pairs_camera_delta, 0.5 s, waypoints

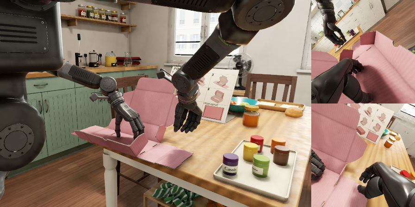R 82 86 805, -30 91 29, 58 -7 81, 12, tips 15 33 124, 21 60 126, 4 61 125, -13 61 121, -27 63 109. L -115 134 915, 1 97 22, -85 -11 51, 76, tips 15 -1 124, 21 -92 125, 4 -92 125, -12 -93 122, -27 -93 108. Base. Camera 353, 1 -97 -22

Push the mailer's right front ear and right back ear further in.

R: position x=+32 y=+21 z=+5 rotation rx=-14.0 ry=-1.5 rz=-10.6 grip=-1 thumb thumb_x=+0 thumb_y=+0 thumb_z=+0 index index_x=+0 index_y=+0 index_z=+0 middle middle_x=+0 middle_y=+0 middle_z=+0 ring ring_x=+0 ring_y=+0 ring_z=+0 | L: position x=-5 y=+12 z=+2 rotation rx=+0.0 ry=-0.2 rz=+0.9 grip=+3 thumb thumb_x=+1 thumb_y=+1 thumb_z=+1 index index_x=+0 index_y=+0 index_z=+0 middle middle_x=-1 middle_y=-4 middle_z=+1 ring ring_x=+0 ring_y=+0 ring_z=+0 little little_x=+0 little_y=-1 little_z=-1 | base forward=+0 left=+0 turn_left=+0.0
